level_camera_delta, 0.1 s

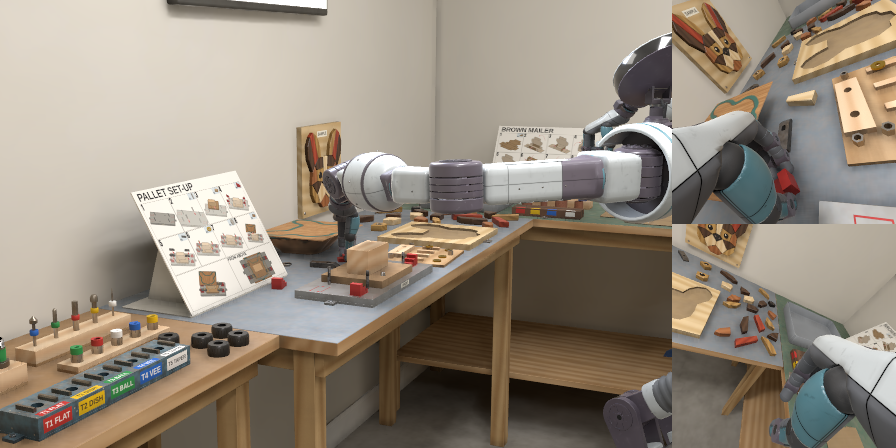R 818 332 2838, 0 100 -1, -63 1 77, 14, tips 22 34 153, 23 82 155, 8 55 93. L 29 533 2432, -1 100 0, 6 0 -100, 22, tips 21 -37 152, 34 -80 154, 9 -79 153. Base. Camera 555, 0 18 98, 100 1 0

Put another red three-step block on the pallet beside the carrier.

R500500500500500500501t500500500i500500500m500500499 L502483498500498500485t501489498i499508499m500505499 B500500500
